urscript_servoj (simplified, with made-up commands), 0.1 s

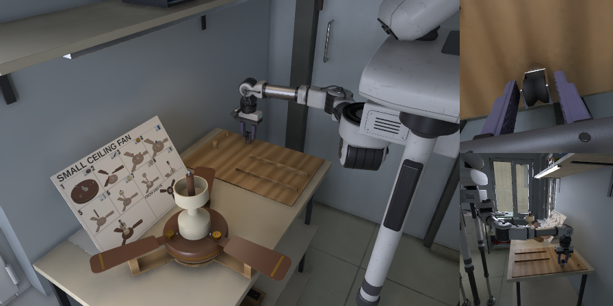R joints 68 85 -90 76 -95 89 -82, 766 -304 849, 0 0 -100, 100 0 0, 40. Torso joints 637. Base. Camera 102 836 1624, 46 -69 -55, -84 -54 -2
servoj([1.1929, 1.4813, -1.5775, 1.3336, -1.6561, 1.5462, -1.4329])
rq_move(162)
set_torso([0.637])
set_base([0.000, 0.000, 0.0000])

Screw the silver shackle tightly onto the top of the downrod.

servoj([1.1921, 1.4741, -1.5842, 1.3300, -1.6622, 1.5365, -1.4352])
